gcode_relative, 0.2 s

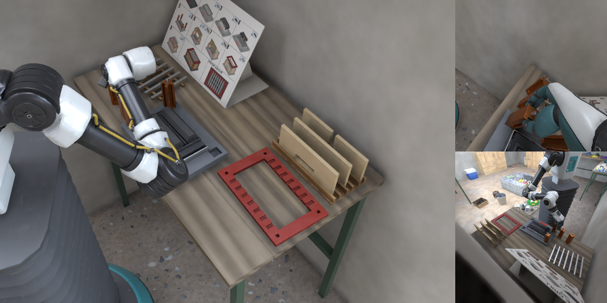R 394 -281 129, -2 0 -100, 85 53 -1, 19, tips 15 28 124, 24 62 125, 7 62 125, -10 43 56, -22 42 51. Base. Camera -652 -466 1071, 65 -8 -76, -11 -99 0

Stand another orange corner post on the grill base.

G91 G1 X-0.8 Y0.8 Z-2.1 A0.0 B-0.5 C0.0 S4.9
